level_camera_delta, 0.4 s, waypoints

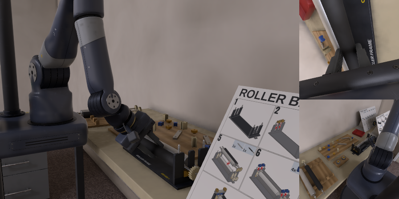R 19 289 783, 62 70 36, -61 71 -35, 32. Base. Camera 337, 0 17 99, 100 0 0

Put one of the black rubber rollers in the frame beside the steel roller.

R501504500500501500487 B500500500
